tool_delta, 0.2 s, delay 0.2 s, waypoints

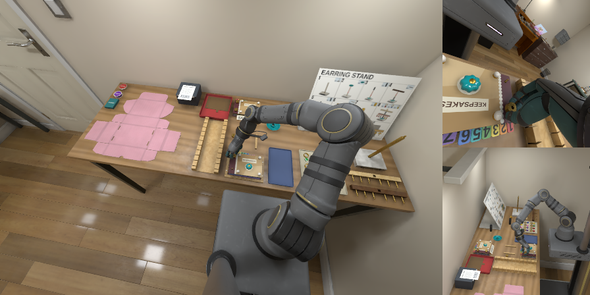R 60 665 347, 1 100 0, -76 0 -65, 13, tips 11 26 105, 19 53 106, 3 50 105. Base. Head 9 60. Camera 707, 0 86 50, 100 0 0

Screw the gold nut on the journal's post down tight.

R500501500500500471502t500499500i500501500m500501500 B500499500
